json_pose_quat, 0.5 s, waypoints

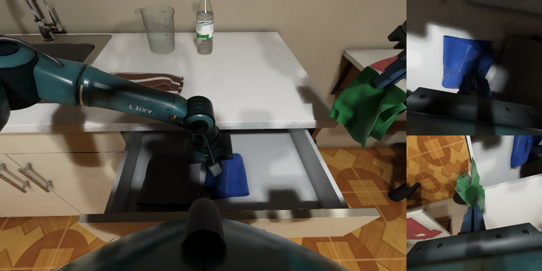R 420 -335 1073, 33 0 -94, -1 100 0, 3. L 398 -33 804, 1 -21 -98, 0 98 -21, 14. Base. Head 0 48. Camera 108 0 1268, 67 0 -74, 0 -100 0
{"right": {"position": [0.420, -0.335, 1.073], "rotation": [0.167, -0.007, 0.986, 0.000], "gripper": 0.003}, "left": {"position": [0.398, -0.033, 0.804], "rotation": [0.005, -0.002, 0.995, -0.104], "gripper": 0.014}, "base": [0.000, 0.000, 0.000], "head": [0.002, 0.838]}

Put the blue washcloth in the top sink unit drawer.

{"right": {"position": [0.420, -0.334, 1.074], "gripper": 0.004}, "left": {"position": [0.398, -0.027, 0.804], "rotation": [0.005, -0.002, 0.995, -0.098], "gripper": 0.022}, "head": [0.002, 0.836]}
